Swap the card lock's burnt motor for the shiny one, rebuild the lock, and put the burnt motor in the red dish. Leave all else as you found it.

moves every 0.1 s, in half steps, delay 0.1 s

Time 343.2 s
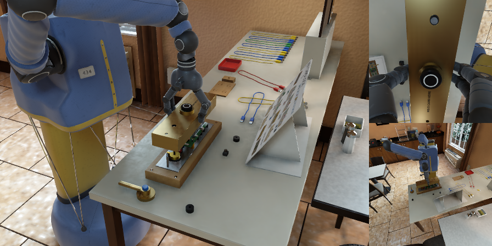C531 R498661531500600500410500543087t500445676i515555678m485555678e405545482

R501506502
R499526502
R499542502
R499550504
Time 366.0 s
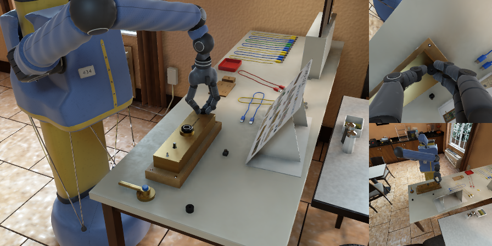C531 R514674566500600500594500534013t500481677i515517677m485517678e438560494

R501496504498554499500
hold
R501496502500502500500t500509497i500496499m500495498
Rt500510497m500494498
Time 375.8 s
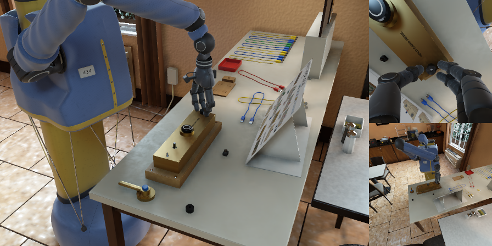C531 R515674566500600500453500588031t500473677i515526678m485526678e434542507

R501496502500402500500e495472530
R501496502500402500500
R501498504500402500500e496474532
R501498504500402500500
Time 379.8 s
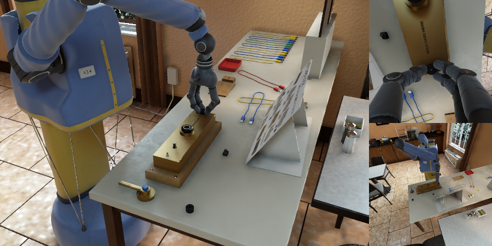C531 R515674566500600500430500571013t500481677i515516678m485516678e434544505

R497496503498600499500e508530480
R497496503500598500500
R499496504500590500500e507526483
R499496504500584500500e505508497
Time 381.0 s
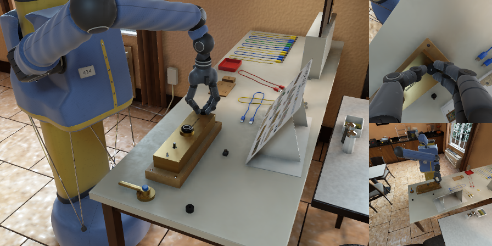C531 R514675566500600500598500520013t500481677i515516677m485516678e437559495

R501496504500540500500
hold
Rt500508496i500497499m500495498
R499496504498500499500t500507497i500498499m500496499
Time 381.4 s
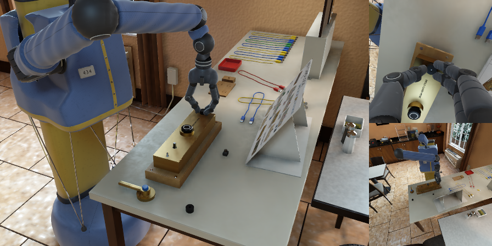C531 R514675567500600500599500484013t500481677i515516677m485516678e439563493

Rt500508497i500497499m500495499
R501496502500500500500t500507497i500497499
Rt500504499i500498500m500497499e498494501
Rt500501500i500499500m500500499e496484507
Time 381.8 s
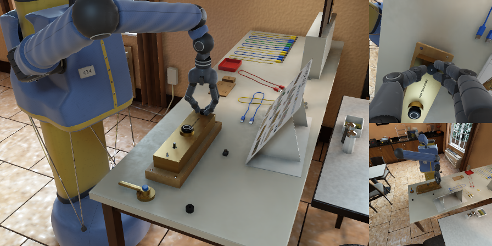C531 R514675567500600500599500484013t500481676i515517678m485516678e439562493

R499496504500496500500t500499500i500502500m500502500e495478511
R499496504500492500500t500498500i500503500m500503500e492476512
R499498502500474500500t500497500i500504500m500504500e493476515
R499498502500438500500t500493500i500507500m500508500
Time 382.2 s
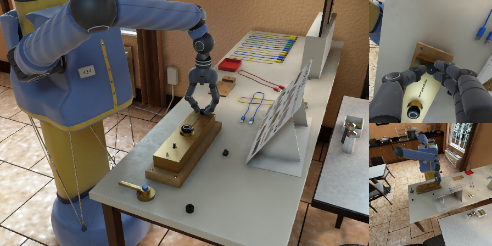C531 R514674567500600500599500486016t500479677i515518678m485518678e437557496

R502498501500414500500t500495500m500509500e494478513
R500498500500412500500m500506500
R499498502500412500500i500502500m500502500
R500498500500412500500t500499500
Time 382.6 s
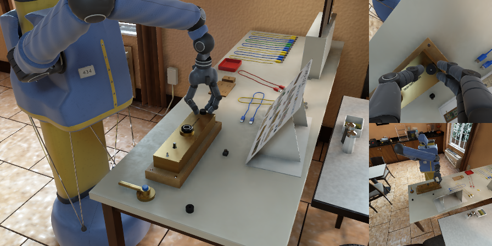C531 R514675566500600500594500533029t500473677i515524678m485526678e436552499

R502498501500408500500m500499500
R502496501499404502500
R501498502499404502500
R501498504500402500500e494476519
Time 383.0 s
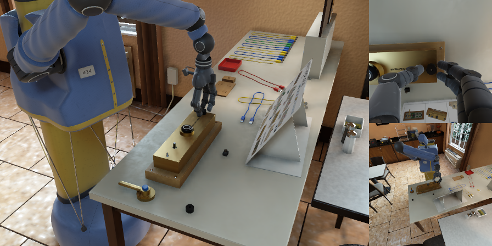C531 R515674566500600500544500590031t500472677i515526678m485526678e435548502

R501498502500400500500
R501496502500398500500e492472525
R501498502500400500500
R501498502500400500500e494472527
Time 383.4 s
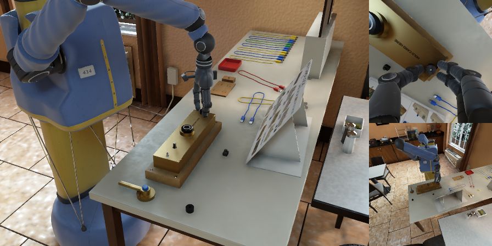C531 R515674566500600500471500596031t500472677i515526678m485526678e433542507

R501498502502400501500
R501496504502400501500e495472532
R501498504500398500500
R501498504500400500500
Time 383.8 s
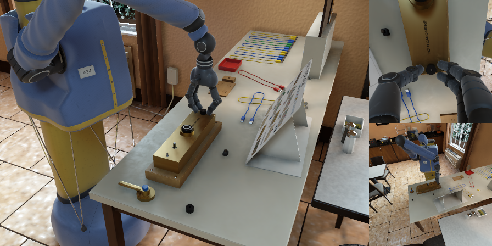C531 R515674566500600500414500551031t500472677i515526678m485526678e432536513

R501498504500400500500e496474534
R499498502500400500500
R498498506500400500500e495474536
R499498504502400501500
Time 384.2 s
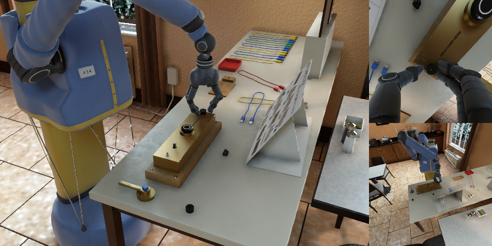C531 R515674567500600499403499477031t500472677i515526678m485526678e431529522

R499498504500400500500t500503500i500498500m500497500e494474540
R499498504500400500500t500506500i500495500m500495500
R499496504500400500500m500495500e496478541
R498498501502400501500t500506500i500495500m500495500
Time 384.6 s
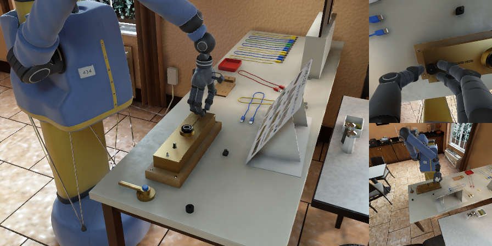C531 R515674567500600499445499417026t500475677i515524678m485524678e429523531

R497498503502402501500t500506500i500495500m500495500e495480543
R498498501500420500500t500506500i500495500m500495500
R499498502500458500500t500500499i500495500m500498500e501500504
R499498502500492500500t500503498i500499499m500498499e504512472
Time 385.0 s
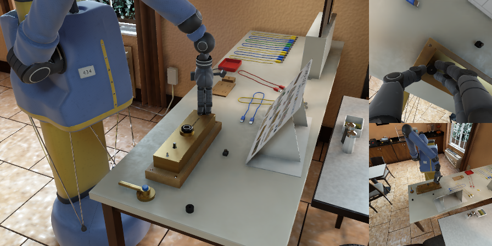C531 R515674567500600499511499401016t500480678i515519678m485519679e428519540

R500498500500508500500t500506497i500496498m500495498e506516466
R499498502500528500500t500511497i500495498m500493498e506518466
R501498504500564500500t500512496i500494498m500493497
R501498502500592500500m500494498
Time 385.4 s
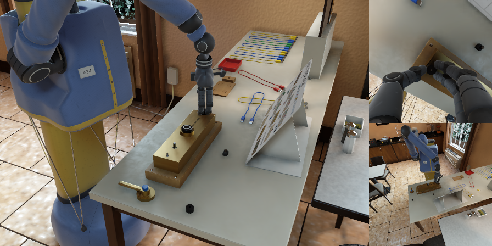C531 R515674567500600500507500400014t500481677i515517678m485517678e429521534

R502498501498602499500e509528457
R500498500498602499500
R500498500498602499500e510528461
R500498500500602500500
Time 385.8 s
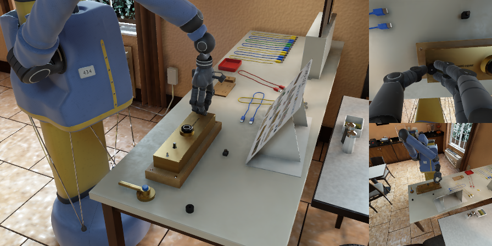C531 R515674567500600500439500421013t500482677i515517678m485517678e430527525

R500496500500602500500e509530463
R498498499500602500500
R498498501498602499500
R498498501498602501500e512532468
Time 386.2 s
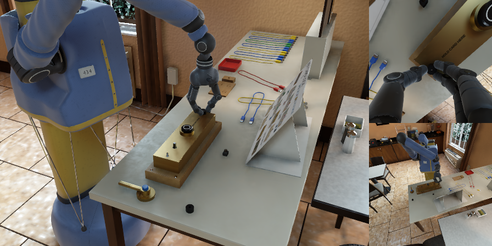C531 R516674567500600500403500476013t500482677i515517678m485517678e431533516

R498498501499602502500
R498496501500602500500e509532471
R497498503498598499500
R497496503498596499500
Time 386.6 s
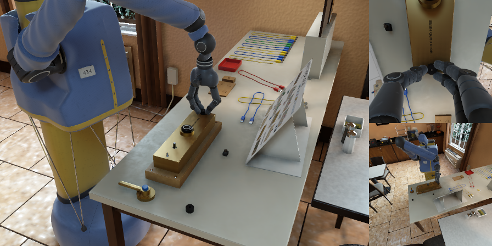C531 R515674566500600500419500559013t500482677i515517678m485517678e433540509

R497496503500596500500e510532474
R497498503500598500500
R496498505500598500500e511530478
R498496506500598500500
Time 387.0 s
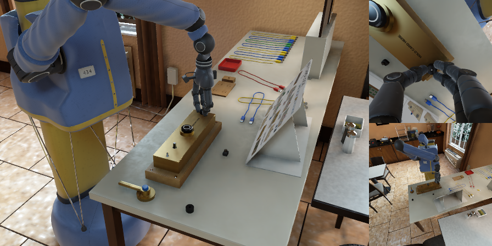C531 R515675566500600500478500598013t500482677i515517678m485517678e434547503

R498496506500596500500e510528482
R498496506500592500500e504512493
R498496506500586500500
R500496506500560500500e504514493
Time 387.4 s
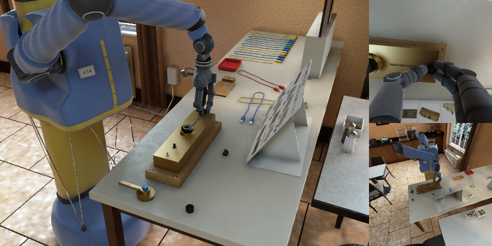C531 R514675566500600500548500588013t500482677i515517678m485517678e435551500

R501498504500526500500
hold
hold
R501496504500526500500t500511496i500494498m500492497
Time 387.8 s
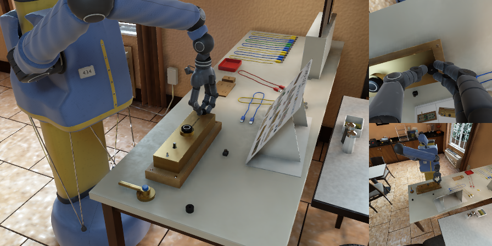C531 R514675566500600500570500572012t500482677i515516678m485517678e436552499

R501496504500550500500t500515494i500492497m500490496
R501498504500538500500m500489496
hold
R501496504t500515494i500492497
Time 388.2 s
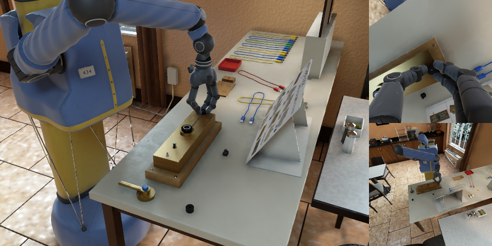C531 R514675566500600500584500554012t500482677i515516677m485517678e436555497

hold
R501496504500504500500e500498500
R501496504500528500500e501506496
R501496504500548500500
